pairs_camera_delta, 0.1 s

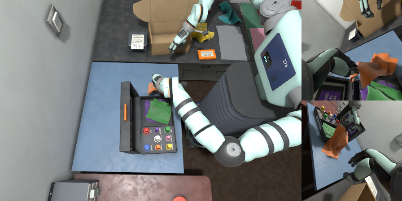R 138 -273 887, -9 43 90, -81 49 -32, 29, tips 13 19 104, 18 60 105, 3 60 105. L 31 -75 814, -5 33 94, 52 82 -26, 0, tips 11 -31 104, 18 -40 105, 4 -33 103. Base. Camera 870, 2 -39 -92

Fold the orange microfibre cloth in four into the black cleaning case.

R: position x=+0 y=+0 z=+0 grip=-1 thumb thumb_x=-1 thumb_y=-1 thumb_z=+0 middle middle_x=+0 middle_y=+0 middle_z=+0 | L: position x=+1 y=+18 z=+7 rotation rx=+1.1 ry=-0.4 rz=+1.3 grip=+1 thumb thumb_x=+4 thumb_y=-25 thumb_z=-11 index index_x=-2 index_y=+16 index_z=-8 middle middle_x=+0 middle_y=+3 middle_z=-2 | base forward=+0 left=+0 turn_left=+0.0
